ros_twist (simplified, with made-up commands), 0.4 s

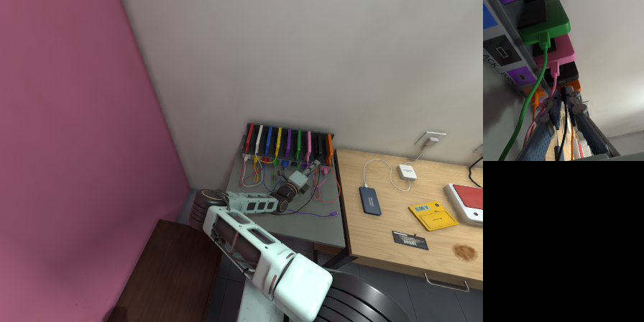R 636 -40 87, 85 -53 0, 0 0 100, 11. Base. Camera -5 154 786, 63 16 -76, 24 -97 0

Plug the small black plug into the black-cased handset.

twist: {linear: {x: 0.025, y: 0.001, z: -0.001}, angular: {x: 0.00, y: 0.01, z: 0.00}}
gripper: {position: 0.000}
cmd_vel: {linear: {x: 0.000, y: 0.000}, angular: {z: 0.000}}
